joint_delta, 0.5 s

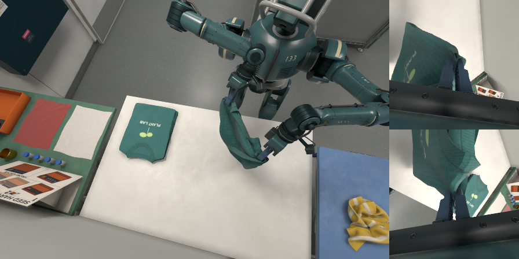R joints 142 31 -103 126 -75 90 21, 366 -118 1187, 49 -20 -85, 78 -33 53, 7. L joints 115 31 -92 92 93 -74 -52, 548 65 1192, 47 -24 -85, 76 -38 53, 6. Torso joints 417. Base. Camera 766 -72 1886, -31 -18 -93, -37 93 -6

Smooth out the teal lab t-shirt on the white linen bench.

R500502500501500500500501 L500499500500499500500499 B495565492
